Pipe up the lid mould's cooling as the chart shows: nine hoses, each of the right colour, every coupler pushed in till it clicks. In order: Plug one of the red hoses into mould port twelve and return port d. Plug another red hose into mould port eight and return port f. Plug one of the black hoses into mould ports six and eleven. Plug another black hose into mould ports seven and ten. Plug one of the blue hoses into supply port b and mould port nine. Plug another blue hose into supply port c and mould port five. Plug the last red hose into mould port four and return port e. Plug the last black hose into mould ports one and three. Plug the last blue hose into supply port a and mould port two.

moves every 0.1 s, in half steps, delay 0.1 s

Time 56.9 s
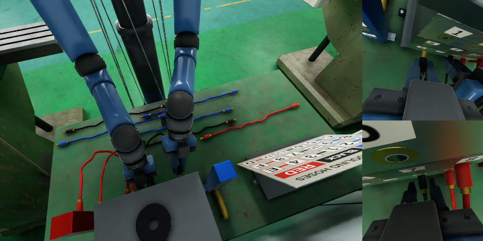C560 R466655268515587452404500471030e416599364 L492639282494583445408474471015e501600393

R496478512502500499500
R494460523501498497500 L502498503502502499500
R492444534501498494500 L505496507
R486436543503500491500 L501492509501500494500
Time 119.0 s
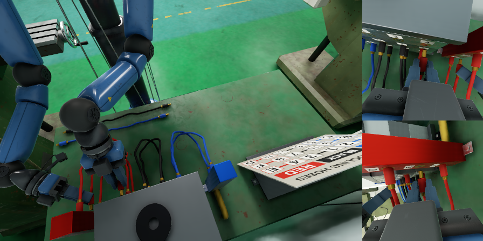C560 R424640260586543474452587486016e370596353 L451624269515586452404500471015e460590374

R501498497 L501498497
R501498494 L503498493498500501500
R502498492500498500500 L505500489
R504498488 L505500487
R505498482 L505500482
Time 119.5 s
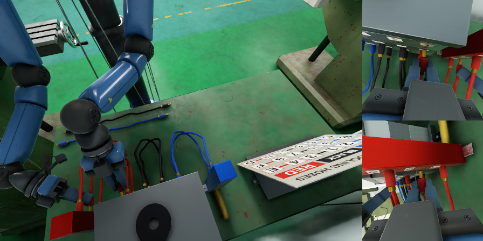C560 R424639259587543475452587485016e370595351 L452624267515586451404500471015e460589372

R506500481 L505500479
R508498476 L509500474
R511498466 L511498466
R513498462 L511498463
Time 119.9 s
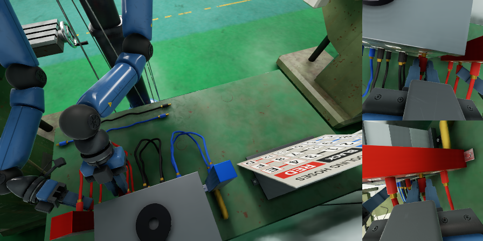C560 R425639256587544476452587485016e370592345 L453624264514587452404500471015e460586368

R512498458 L512500458
R513500459 L512500460
R510498464 L511500463
R510498464
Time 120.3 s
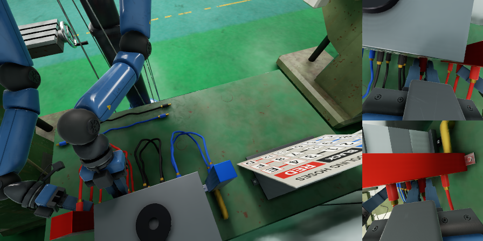C560 R425639254587544478452587486015e371590341 L453624263514588454404500471015e460584365

hold
hold
R508498473 L508500473
R503498483 L505500482
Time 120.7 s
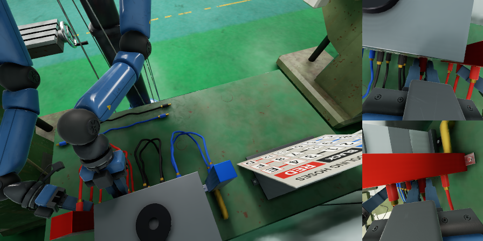C560 R425639254587545478452586486015e371590342 L453624263514588454404500471015e460584366

R501498497 L501500494
R497498507 L499500506
R498498508 L500500507
R498498508
